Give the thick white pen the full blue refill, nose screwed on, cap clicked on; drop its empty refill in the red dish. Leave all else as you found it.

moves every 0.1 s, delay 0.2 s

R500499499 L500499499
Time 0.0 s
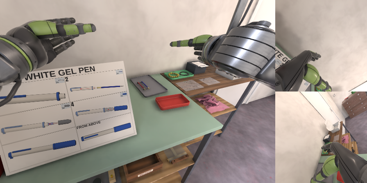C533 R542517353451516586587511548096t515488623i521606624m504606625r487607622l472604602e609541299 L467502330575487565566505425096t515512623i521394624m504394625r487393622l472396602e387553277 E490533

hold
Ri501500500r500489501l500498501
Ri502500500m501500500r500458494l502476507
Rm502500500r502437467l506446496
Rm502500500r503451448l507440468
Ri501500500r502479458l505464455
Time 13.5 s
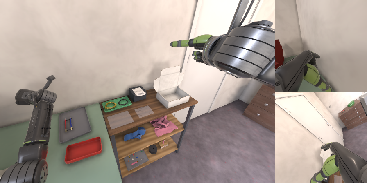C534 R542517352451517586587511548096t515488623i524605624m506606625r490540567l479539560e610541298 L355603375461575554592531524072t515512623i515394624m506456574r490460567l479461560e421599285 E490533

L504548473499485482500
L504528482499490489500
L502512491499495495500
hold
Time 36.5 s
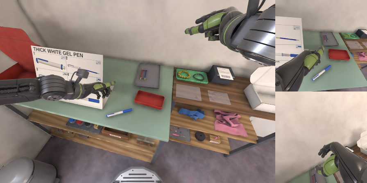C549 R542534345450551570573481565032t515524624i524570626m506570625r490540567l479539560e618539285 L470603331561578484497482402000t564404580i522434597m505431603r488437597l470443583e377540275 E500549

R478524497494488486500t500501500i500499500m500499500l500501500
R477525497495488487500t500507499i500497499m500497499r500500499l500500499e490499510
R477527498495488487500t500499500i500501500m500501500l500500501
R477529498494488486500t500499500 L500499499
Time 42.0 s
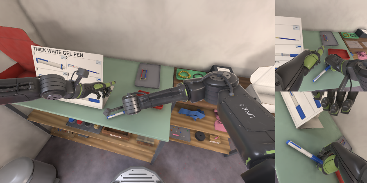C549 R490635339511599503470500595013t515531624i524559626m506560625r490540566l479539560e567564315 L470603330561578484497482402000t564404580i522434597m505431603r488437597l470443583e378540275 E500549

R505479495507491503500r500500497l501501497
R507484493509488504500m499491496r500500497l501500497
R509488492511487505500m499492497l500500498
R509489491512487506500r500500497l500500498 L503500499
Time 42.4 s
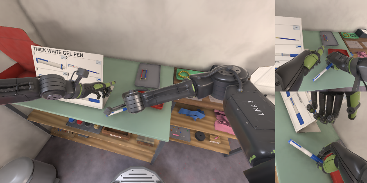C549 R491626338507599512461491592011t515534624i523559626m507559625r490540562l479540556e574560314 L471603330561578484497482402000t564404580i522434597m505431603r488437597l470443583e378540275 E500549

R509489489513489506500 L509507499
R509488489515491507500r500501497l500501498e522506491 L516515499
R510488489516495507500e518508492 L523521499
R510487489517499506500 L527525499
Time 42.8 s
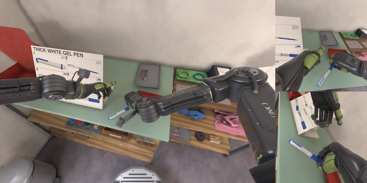C549 R494621334495595531447471580011t515534624i523559626m506559625r490540559l479540554e584561311 L473605330561578484497482402000t564404580i522434597m505431603r488437597l470443583e380542279 E500549

R509487488517503504500t501516495m499491496r500501499l500501498 L526525499
R508487488516506503500 L523521499
R506488489515509501500 L517516499
R506489490514512500500r499501499 L513512499
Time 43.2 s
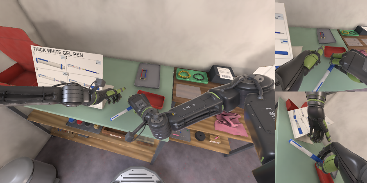C549 R497615331488584553450449570011t515534624i523559626m506559625r490541557l478541552e586567308 L483616330561578484497482402000t564404580i522434597m505431603r488437597l470443583e386550289 E500549

R505489490513514498500 L507506499
R504490491511515496500
R503491493508515495500e472524498
R501492494506513495500e485548481
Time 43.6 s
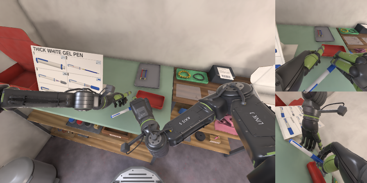C549 R500610327499571570461435566011t515533624i523559626m505559625r490542556l478541551e576576310 L488620330561578484497482402000t564404580i522434597m505431603r488437597l470443583e389553292 E500549

R502494494505513494500e493568464
R506495495506515493500e491568457
R506494496506514494500e486551462
R503495496504510495500e486534471
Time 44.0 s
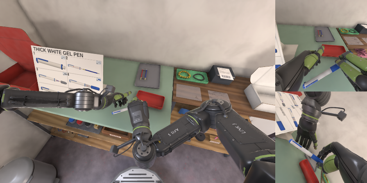C549 R501607325519565574470432567011t515533624i523559626m505559625r490542556l478541551e571600297 L488621330561578484497482402000t564404580i522434597m505431603r488437597l470443583e389554292 E500549

R502496497503506497500e491519482
R502498499502503499500e496508492
hold
hold
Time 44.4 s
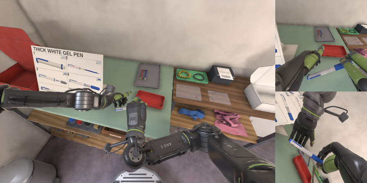C549 R503605324533559574475430567011t515533624i523559626m505559625r490542556l478541551e567610289 L488620330561578484497482402000t564404580i522434597m505431603r488437597l470443583e389553292 E500549

hold
R497495506499497501500e502501497
R494492514499495502500e504503494
R494492516499495502500e503505493
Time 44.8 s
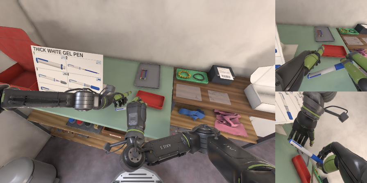C549 R502605325532560574474430567011t515533624i523559626m505559625r490542556l478541551e567610289 L488620330561578484497482402000t564404580i522434597m505431603r488437597l470443583e389553292 E500549

R495492515499496502500e501505494
R496493514e499502498
R496494512
hold
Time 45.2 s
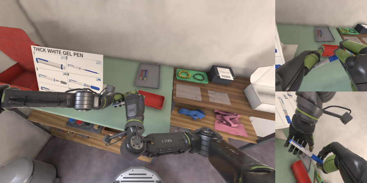C549 R499602332526562574472431567011t515533624i523559626m505559625r490542556l478541551e567612286 L488620330561578484497482402000t564404580i522434597m505431603r488437597l470443583e389554292 E500549

R500498501
hold
hold
Li500508490m500510489r500509490l501507491
hold
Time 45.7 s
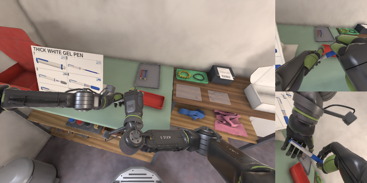C549 R499601334526561574472431567011t515533624i523559626m505559625r490542556l478541551e567611287 L488620330561578484497482402000t564404580i522434597m505431603r488437597l470443583e389554292 E500549

Li500508490m500508489r500507489l501506491
Li500506490m500507489r500505489l500504491
Li500506490m500507488r500506489l500504491
Li500506489m500507488r500506488l500504491
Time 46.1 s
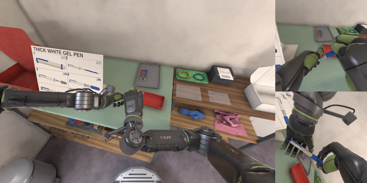C549 R499601334526561575472431567011t515533624i523559626m505559625r490542556l478541551e567611287 L488620330561578484497482402000t564404580i522444583m505443587r488447582l471451571e389554292 E500549

Li500503495m500506487r500505488l500503491
L501499499i500499500m501500500r501500500l500500501
Lt498499500i500500499m500500499r500499500l500500501
Rt500516495i499492498m500491496r500501500 Lt497498500m500500499r500500499l500499500
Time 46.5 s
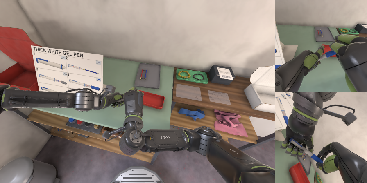C549 R499601334526561575472431567011t515534624i523559626m505559625r490542556l478541551e567611287 L488621330561578484497482402000t564404580i522449575m505451574r488453570l471455561e389554292 E500549

Lt495498499m500500498r499500498l500500499
Li500500498m500500498r500500498l500500499
Lt497499499i500500498r500500499
Lt495498499m500500498
Lm500500499
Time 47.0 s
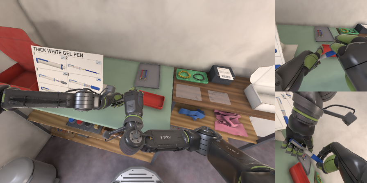C549 R499601334526561575472431567011t515534624i523559626m506559625r490543556l478541551e567611287 L488621330561578484497482402000t559402579i522450574m505450573r488452569l471455562e389554292 E500549

Lm500500499r500500499
Li500500498m500500499
Lm500500498r500500498
Lt499500500i500500497m500500498l500500499
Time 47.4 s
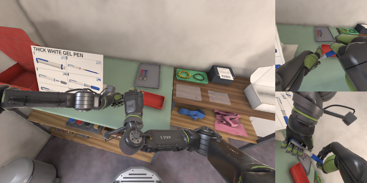C549 R499601334526561575472431567011t515534624i523560626m506559625r490543556l478541551e567611287 L488621330561578484497482402000t555400578i522450573m505450571r488452568l471455562e389554292 E500549

Lm500500498r500500498
Li500500497m500500497r500500497l500500499
Ri499492497m500490495 Li500500497m500500497l500500499
Li500500497m500500497r500500497l500500499
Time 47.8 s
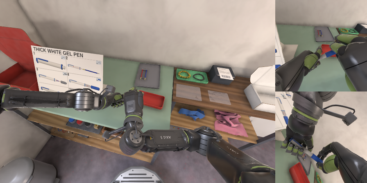C549 R499601334526561575472431567011t515534624i524560626m506559625r490543556l478541551e567611287 L488621330561578484497482402000t554400578i522451571m505450569r488452565l471455561e389554292 E500549

R501499499 Li500500497m500500497l500500499
Li500500497m500500497r500500498l500500499
Li501500497m500500497r500500498l500500499
Li501500497m500500497r500500498l500500499
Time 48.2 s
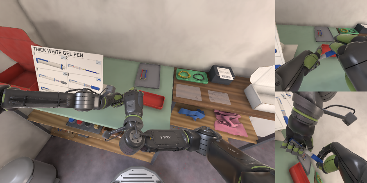C549 R499601334526561575472431567010t515534624i524560626m507559625r490543556l478541551e566611287 L488621330561578484497482402000t554400578i522452569m505451565r488452563l471454560e389554292 E500549

Li500500497m500499497r500500498l500500499
Li500500497m500499497r500500498l500500499
Li500500497m500499497r500500498l500500499
Li500500497m500499497r500500497l500500499
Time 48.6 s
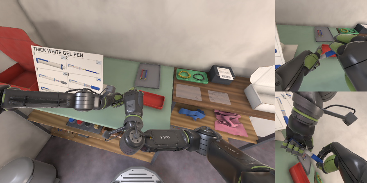C549 R499601334526561574472431567010t515534624i524560626m507559625r490543556l478541551e566611287 L488621330561578484497482402000t554400578i522453566m505451563r488452561l471454558e389554292 E500549

Li500500497m500499497
Li500500497m500499497l500500499
Li500499497m500499497r500499497
Li500499497m500499497l500500499
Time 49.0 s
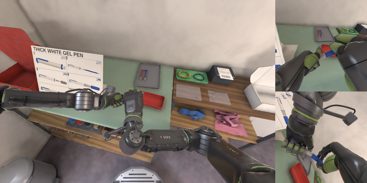C549 R499601334526562574472431567010t515534624i524560626m507559625r490543556l478541551e566611287 L488621330561578484497482402000t554400578i523454562m505452561r488453559l471454557e389554292 E500549

R502499499 Li500499497m500499497
R504498499 Lm500499497r499499497l500500499
R506497499 Li500499497m500499497
R507497499500500500500 Lm500499497r500499497
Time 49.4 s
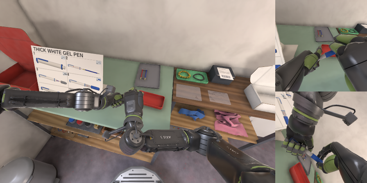C549 R499601334526562575472431567010t515534624i524560626m507559625r490543556l478541551e567611287 L488621330561578484497482402000t554400578i523453559m505453559r488454558l471454556e389554292 E500549

Lm500499497r500499497l499500499
R502499499
Li500499498m500499498r500499498l500500499
R501499499t501516495m499490495 Lm500499498r500499498
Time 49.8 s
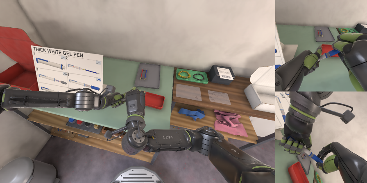C549 R500600334526562574472431567010t515534625i524559626m507558625r490543556l478541551e568611287 L488621330561578484497482402000t554400578i523453558m505455556r488455556l470454555e389554292 E500549

Lm500499498
R505498499 Lm500499498r500499498l500500499
R512495499e509505491 Li501499498m500499498
R518493499e513507488 Lm500499498r500499498
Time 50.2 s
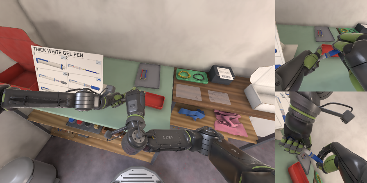C549 R501600334526562574472431567011t516533625i524559626m507558625r490543556l478541551e569611287 L488621330561578484497482402000t554400578i522454557m505455555r488455555l471454554e389554292 E500549

R519493499 Lm500499498l500500499
R518493499 Li500499499m500499498r500499498
R516493499
R511495499
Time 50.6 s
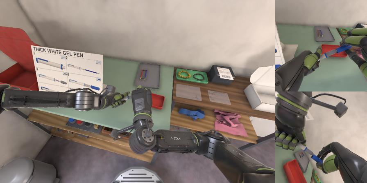C549 R508597334526562574472431567011t516533625i524559626m507558625r490543556l478541551e574612284 L488620330561578484497482402000t554400578i523454556m505456554r488456554l471455553e389553292 E500549

Lr500499498l500500499
hold
hold
Lr500499498
R501500499499500500500
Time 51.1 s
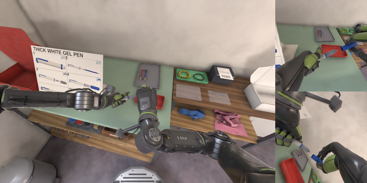C549 R511596334526562574472431567011t516533625i524559626m507558625r490543556l478541551e577612283 L488620330561578484497482402000t554400578i523454556m505456553r488456552l471455552e389554292 E500549

R502504498495498500500
R502509497490495501500 Lr499499498
R503513497486493501500
R504515496484492501500e515495498
R504516496484491501500e516494499 Lr500499498
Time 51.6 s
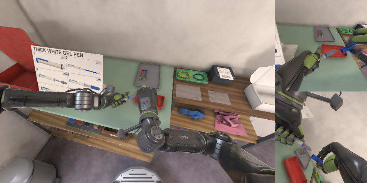C549 R511600333522569569469438572011t516533625i524559626m507558625r490543556l478541551e580612282 L488620330561578484497482402000t554400578i523454556m505456553r488457551l471455552e389554292 E500549

R503516497483491501500e515495498
R503517497483492501500e513495498
R503517496483492501500 Lr500499498
R503517496483491501500
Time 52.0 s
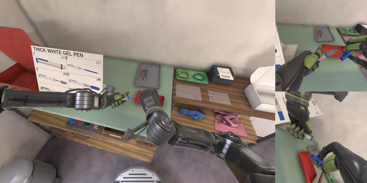C549 R512608332513585552460457581011t516533625i524559626m507558625r490543556l478541551e586609281 L488621330561578484497482402000t554400578i523454556m505456553r487457550l471455552e389554292 E500549

R502517497483491502500
R502517498483492502500 Lr500499498
R503518497483492501500
R502518497483491501500
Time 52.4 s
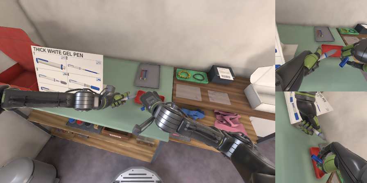C549 R512616330507595530450477583011t516533625i524559626m507558625r490543556l478541551e591607281 L488621330561578484497482402000t554400578i523454556m505456553r487457549l471455552e389554292 E500549

R502519497484492501500 Lr500499498
R502523498488494501500
R501527498493496501500
R501524498497498500500 Lr500499498
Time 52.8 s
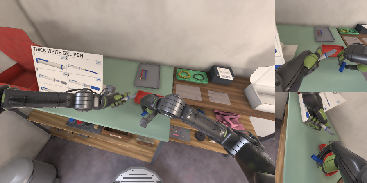C549 R513625328504600507440497580011t516533625i524559626m507558625r490543556l478541551e593606280 L488621330561578484497482402000t554400578i523454556m505456553r488458548l471455552e389554292 E500549

R501518498
R500512499500500500500i499494498
R500508499
R500503499
